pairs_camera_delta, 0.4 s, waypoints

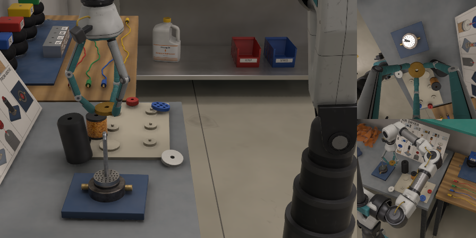R -139 -25 1041, 2 89 45, -66 -33 67, 42, tips 0 -27 199, 24 14 199, -23 13 199. Base. Camera 606, 2 -89 -45

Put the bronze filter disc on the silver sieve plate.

position x=+12 y=+17 z=-72 rotation rx=-0.6 ry=-3.2 rz=+0.8 grip=-15 thumb thumb_x=+0 thumb_y=+9 thumb_z=-2 index index_x=-13 index_y=-7 index_z=-4 middle middle_x=+12 middle_y=-7 middle_z=-4
